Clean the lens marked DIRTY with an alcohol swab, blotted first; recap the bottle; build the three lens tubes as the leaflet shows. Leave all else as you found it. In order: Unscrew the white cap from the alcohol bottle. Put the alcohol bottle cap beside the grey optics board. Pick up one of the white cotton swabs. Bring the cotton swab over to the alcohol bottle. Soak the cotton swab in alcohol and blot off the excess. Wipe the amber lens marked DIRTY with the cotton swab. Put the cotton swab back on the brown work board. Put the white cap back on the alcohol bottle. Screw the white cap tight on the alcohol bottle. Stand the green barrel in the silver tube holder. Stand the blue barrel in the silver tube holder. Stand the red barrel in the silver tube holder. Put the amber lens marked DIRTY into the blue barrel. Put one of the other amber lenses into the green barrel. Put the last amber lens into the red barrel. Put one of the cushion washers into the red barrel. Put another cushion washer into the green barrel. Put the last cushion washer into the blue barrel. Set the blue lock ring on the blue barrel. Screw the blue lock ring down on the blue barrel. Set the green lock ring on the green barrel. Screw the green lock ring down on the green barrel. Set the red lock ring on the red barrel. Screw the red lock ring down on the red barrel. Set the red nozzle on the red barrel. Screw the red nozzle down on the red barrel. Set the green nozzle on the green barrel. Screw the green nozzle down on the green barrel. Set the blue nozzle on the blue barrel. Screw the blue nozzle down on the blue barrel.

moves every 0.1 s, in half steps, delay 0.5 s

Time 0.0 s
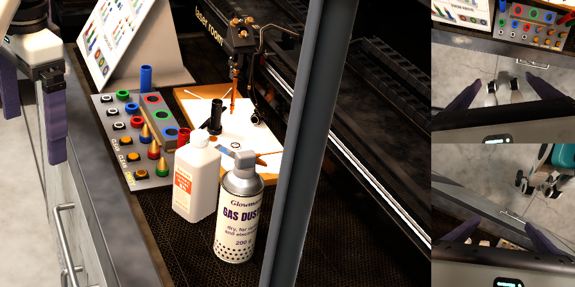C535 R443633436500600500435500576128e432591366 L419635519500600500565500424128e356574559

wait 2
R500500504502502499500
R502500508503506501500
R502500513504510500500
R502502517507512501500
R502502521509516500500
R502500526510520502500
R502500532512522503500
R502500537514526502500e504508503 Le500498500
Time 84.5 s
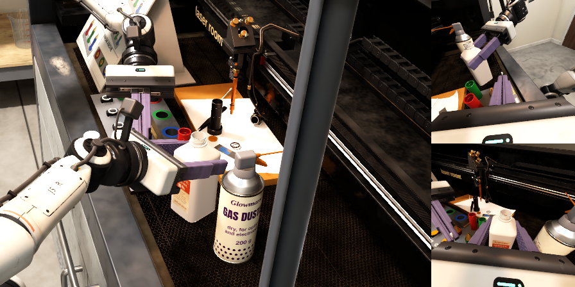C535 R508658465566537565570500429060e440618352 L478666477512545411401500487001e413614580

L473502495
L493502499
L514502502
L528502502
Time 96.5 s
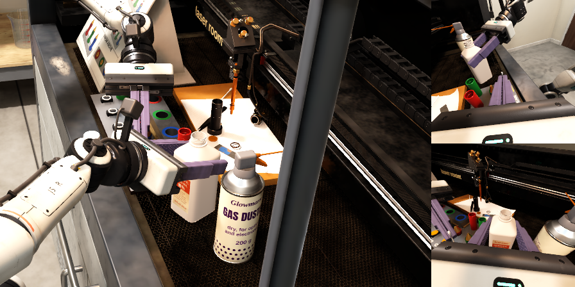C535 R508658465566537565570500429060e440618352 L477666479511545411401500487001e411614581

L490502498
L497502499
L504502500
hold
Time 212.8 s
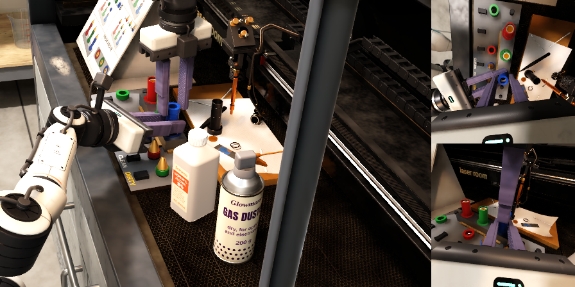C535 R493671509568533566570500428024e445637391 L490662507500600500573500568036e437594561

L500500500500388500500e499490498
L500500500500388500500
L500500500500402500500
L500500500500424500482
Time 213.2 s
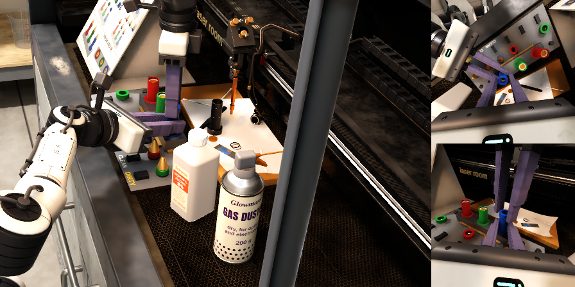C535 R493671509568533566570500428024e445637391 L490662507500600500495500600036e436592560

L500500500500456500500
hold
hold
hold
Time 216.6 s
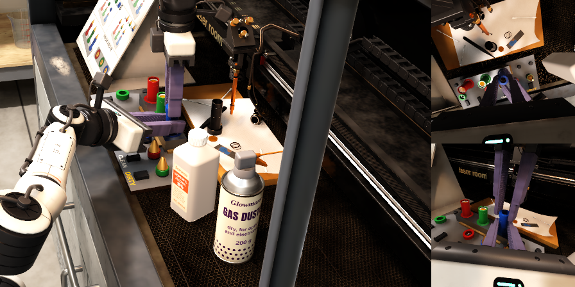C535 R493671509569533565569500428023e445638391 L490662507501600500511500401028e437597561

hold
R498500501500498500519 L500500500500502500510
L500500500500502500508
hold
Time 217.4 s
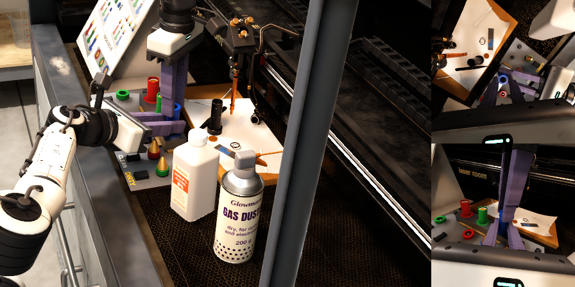C535 R493671509569533565569500428023e445638391 L490662507500600500455500411032e437598561

hold
L500496500
L500490500
L500482500
R499500498 L500478500500494500500
R493496490 L499478503500472500500
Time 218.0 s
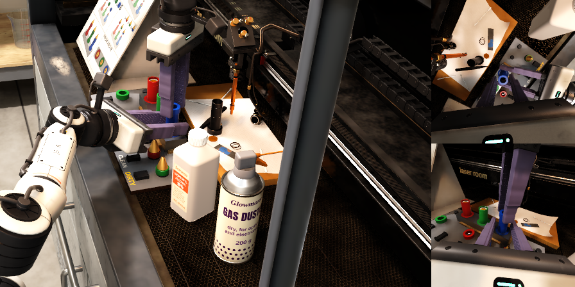C535 R492671509568533566570500428042e445638391 L490662507500600500454500411036e437598561

R483492484 L495478504500446500500
R471486472 L493480508500426500500e490482507
R464478467 L491484513500418500500
R465458479 L488486517500416500500
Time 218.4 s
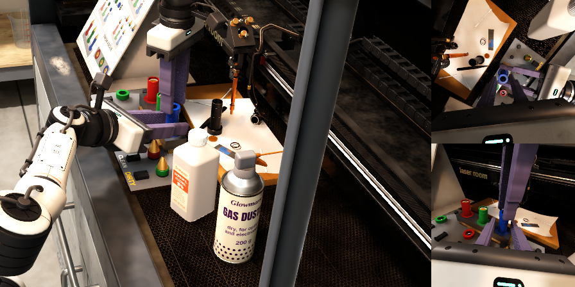C535 R493671509568533566570500428042e445638391 L490659507500600500455500411036e437597561

R470442503 L486488518498414501500
R467452538 L485490519498414501500
R465476561 L485492519500414500503
R474506560 L484494521500414500500
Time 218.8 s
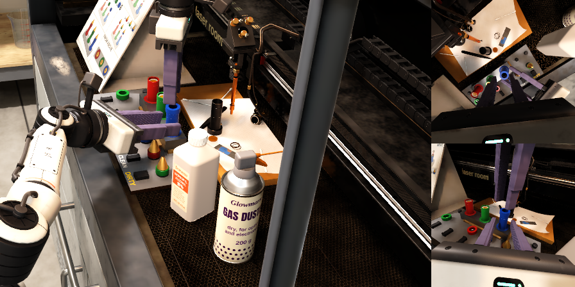C535 R488668505568533566570500428042e445637387 L489655509500600500497500400036e436594561

R482528545 L484496521500414500500e479490517
R488532526 L484496521500414500500
R495524512 L484496521500414500500
R499516503 L483498524498414501500
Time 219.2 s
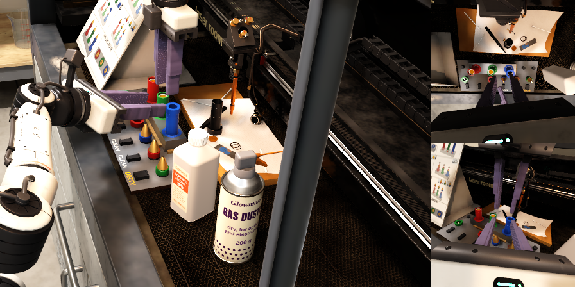C535 R480658508568533566570500428042e447633388 L486652513500600500558500419036e433593565

R498510501 L483498524498414501500
R500506500 L482500522500416500500
L482502522501416502500e478496515
L482502522498414501500e475496517
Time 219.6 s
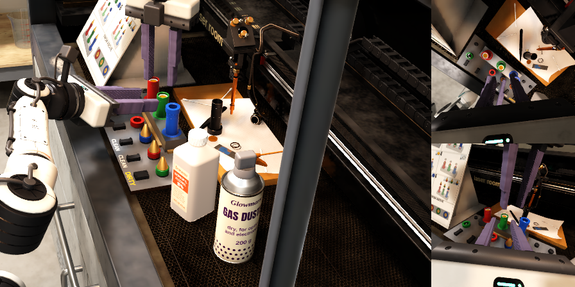C535 R477663517568533566569500428042e445636399 L482651518501600500596499471039e428592569

L483502524500414500500e475500517
L481504525500414500500e477504516
L483504524500414500500e475506517
L483506524500414500500e476502514
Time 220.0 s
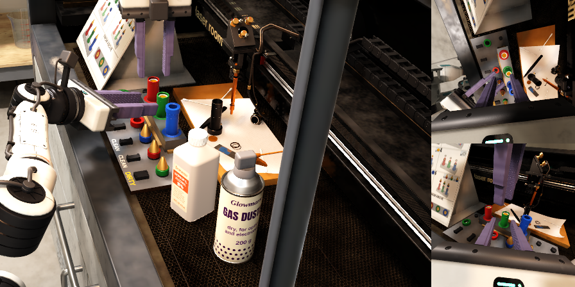C535 R477665517568533566570500428042e445638399 L479651523501600500594499535039e424592573

L483508524501414502500
L482508522498414501500
L481510525500414500503
L481512525500416500500
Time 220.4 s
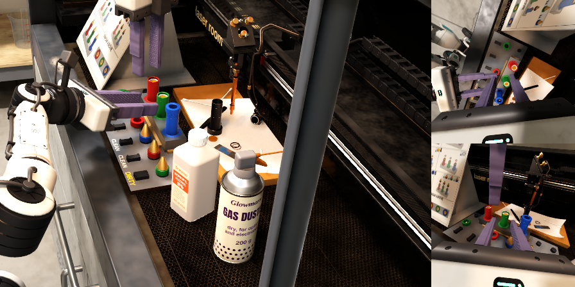C535 R477665517568533566570500428042e445638399 L475651528501600500553500585039e418592576

L482512522500416500500
L483514524500414500500
L483516524501414502500
L482520522499414503500e478504509
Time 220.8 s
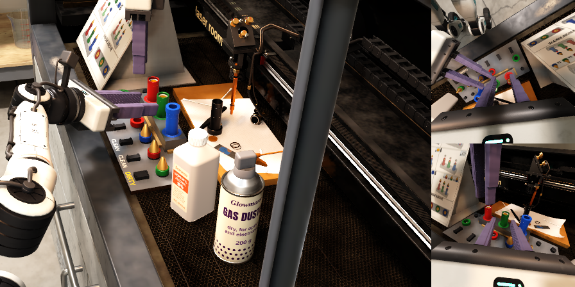C535 R477665517568533566570500428042e445638399 L471653533501600500490501600039e413593580

L482522522500414500500
L484524521500414500500
L484530521500416500500
L486534518500418500500
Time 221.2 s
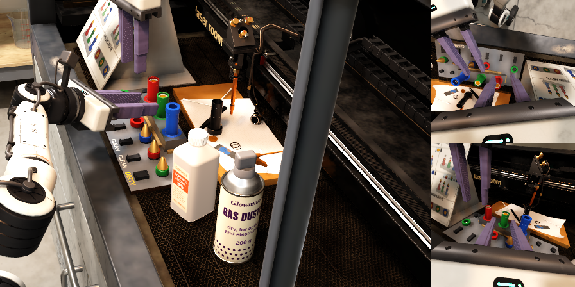C535 R477665517568533566570500428042e445638399 L467656539501600500432501573042e407596583

L487538515500424500500
L490536512500442500500
L495532509500464500500
L497526504500484500500
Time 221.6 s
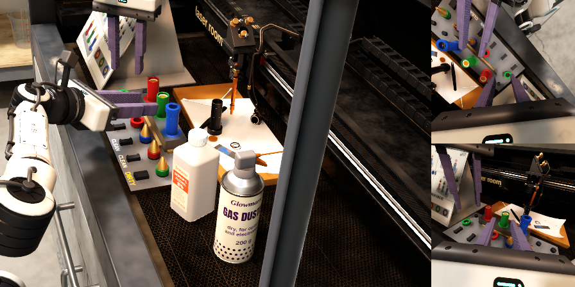C535 R477665517568533566570500428042e445638399 L463661544500600500401500517042e402598585

L498518501
L500510500
L500506500
hold
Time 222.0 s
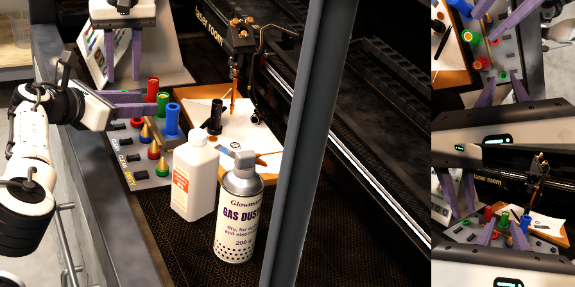C535 R477665517568533566570500428042e445638399 L461668546500600500404500470042e397602587

hold
L500500500
hold
L500502500
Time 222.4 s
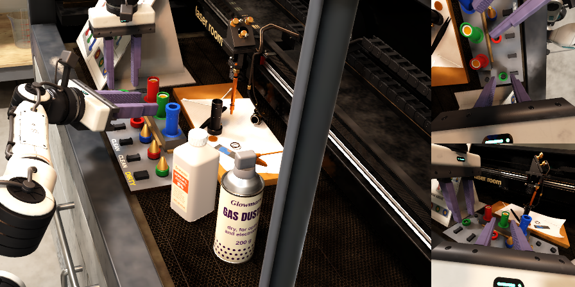C535 R477665517568533566570500428042e445638399 L461673547500600500407500464042e397603587

L500514500
L500526500
L500528500
L500522500
L500514500
L501506502
L501506502
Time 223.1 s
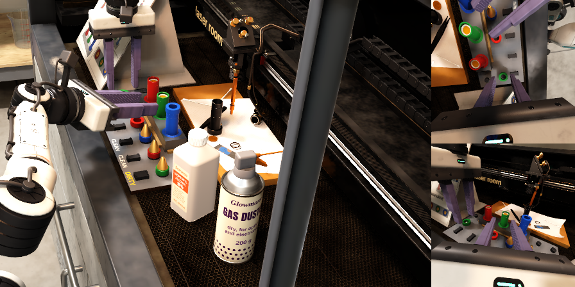C535 R477665517568533566570500428042e445638399 L461674547500600500407500464042e397603587

hold
L500506500500500500476
hold
hold
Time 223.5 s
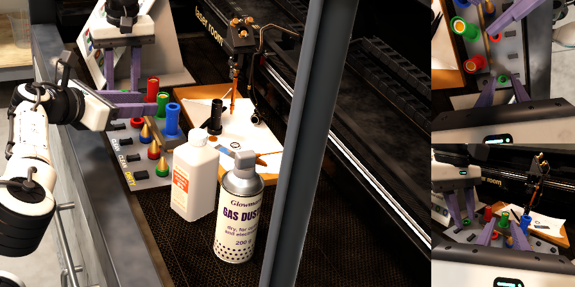C535 R477665517568532566570500428042e445638399 L461679547500600500407500464042e397604587

L501506502
hold
hold
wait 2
R511508504 L504498503
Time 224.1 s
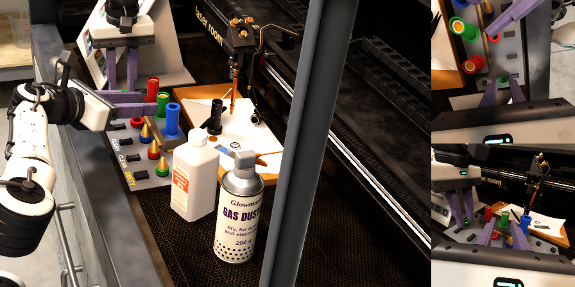C535 R477665517568532566570500428042e445638399 L460679547499600500407499464027e397604587

R522516509 L505486502
R529518519 L505456497
R531516527 L509428491500504500500e509478496
R527514529 L523414478500508500500
R523510524 L540414463501508502500
R516506514 L553428445501510502500
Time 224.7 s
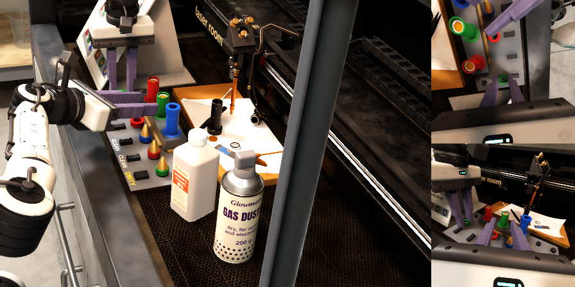C535 R478666517568533566569500428042e445638399 L460679547500600500407500464027e397604587

R509504509500500500468 L563446433500512500500
L567470432500514500500
L566490434499512498500
L552506448499510498500
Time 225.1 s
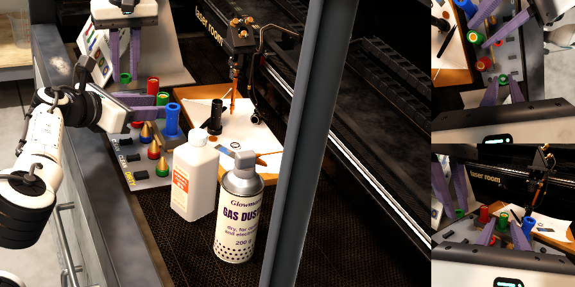C535 R484670522568533566570500428042e444638404 L463665545501600500406501466027e400600586

L534512465499508498500
L517514485
L506512495
hold
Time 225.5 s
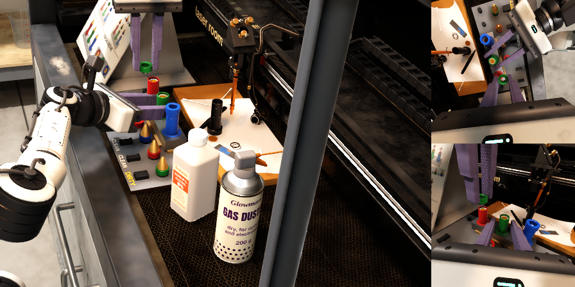C535 R487670525568533566570500428034e443638406 L476653531499600500403499475027e417591577

hold
hold
hold
hold
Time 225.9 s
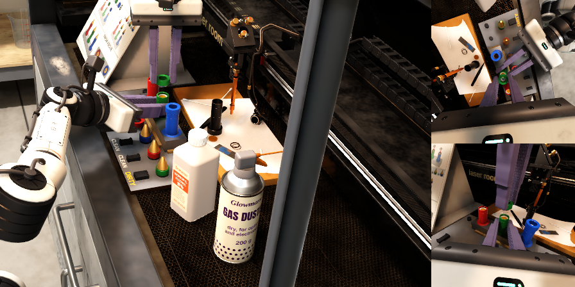C535 R487670525568533566569500428024e443638406 L484655523500600500402500480027e426590570

L500514500
L500526500
L500526500
L500516500500506500500
L498508501500530500500e498498501
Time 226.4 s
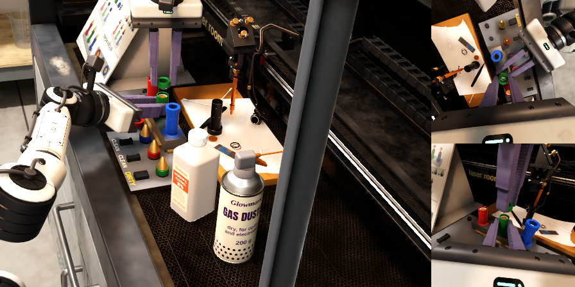C535 R487670525568533566570500428024e444638406 L484656522500600500402500480027e426591570

L500502500500560500500e498496501
L500502500500586500500
L500502500500604500500
L498502501500610500500
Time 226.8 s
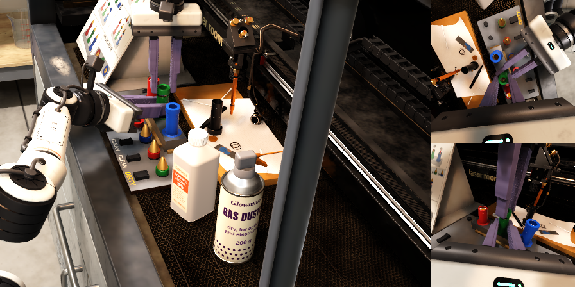C535 R487670525568533566569500428024e444638406 L484660522500600500402500481027e426592571

L498502501500612500500
L498502501500612500500e500500500
L498502501500612500500
L499502503500612500500
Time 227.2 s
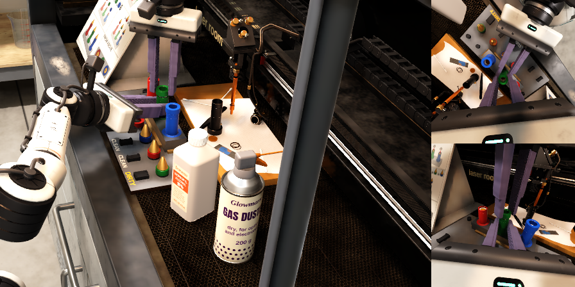C535 R487670525568532566569500428024e443638406 L484660522500600500405500531027e426592571

L501502502500610500500
L501502502500610500500
L501502502500612500500e500500500
L501502502502612499500
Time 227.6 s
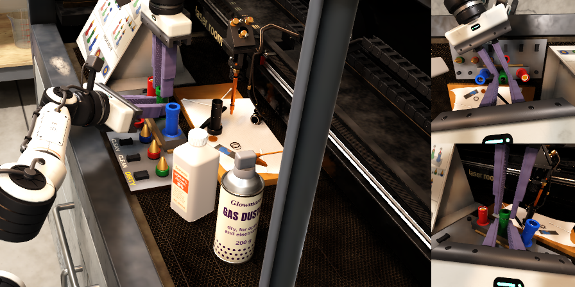C535 R487670525568532566569500428024e443638406 L484660523500600500461500592027e426594571

L501502502502612499500
L501502502500612500500
L501502502500612500500
L501502502500610500500e500500500
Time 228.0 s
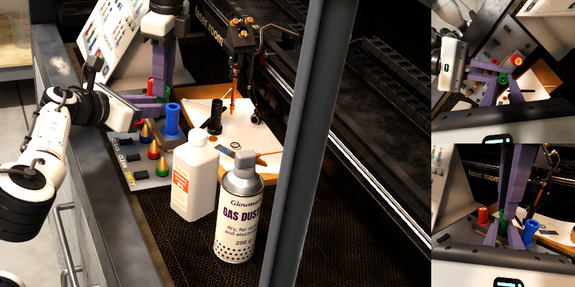C535 R487670525568532566569500428024e443638406 L484660523500600500543500590027e426595571

L501502502502610499500
L501502502502612499500
L501502502500612500500
L500502500500612500500
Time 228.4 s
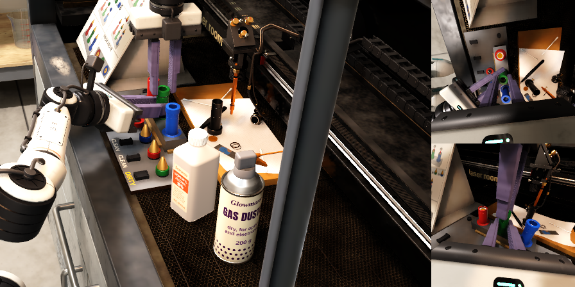C535 R487670525568533566570500428024e443638406 L484660523500600500596500527027e427596571

L500502500500612500500e500500500
L500502500500612500500
L500502500500608500500
L500502500500594500500
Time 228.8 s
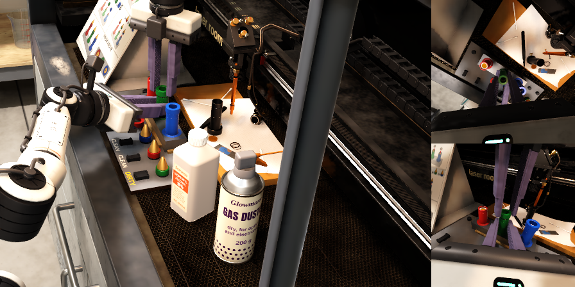C535 R487670525568532566570500428024e443638406 L484661523500600500584500446027e427597571

L500502500502576499510
L500502500502544499509
L500502500500514500500
hold
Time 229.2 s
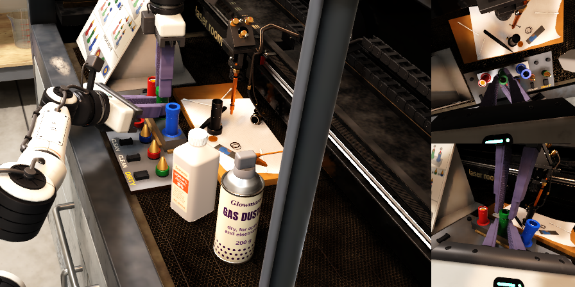C535 R487670525568533566570500428024e443638406 L484661523500600500516500401027e427597571

hold
hold
L500500500500494500500
L500500500500468500500e498494501
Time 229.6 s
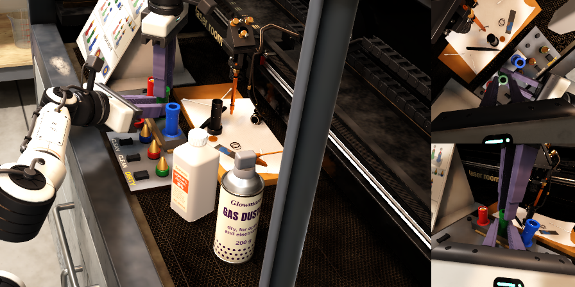C535 R487670525568532566570500428024e443638406 L484661523500600500470500405027e427598571

L500500500500438500500
L500498500500412500500
L500498500500394500500
L500500500500386500500e496492502
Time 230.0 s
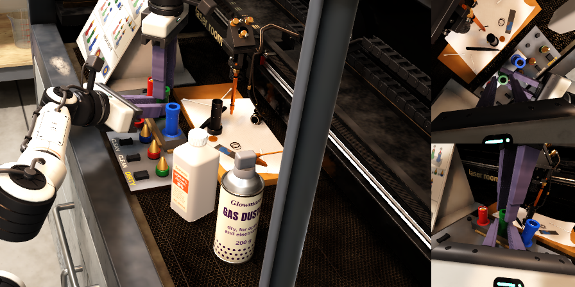C535 R487670525568533566570500428024e443638406 L484661523500600500471500404036e427598571

L500500500500384500500
L500500500500384500500
L500500500500384500500
L500500500500384500500e496496502
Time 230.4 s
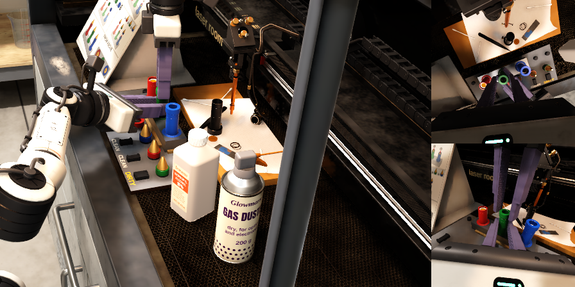C535 R487670525568533566570500428024e443638406 L484661523500600500523500403036e427598571

L500500500499386498500
L500500500499386498500
L500500500498384501500e501490497
L500500500498384501500
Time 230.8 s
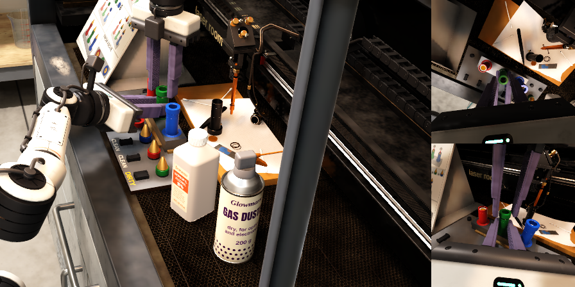C535 R487670525568533566569500428024e443638406 L484661523500600500589500455036e427597571

L502500499500384500500
L500500500500386500500
L500500500500386500500
L500500500500384500500e496494502
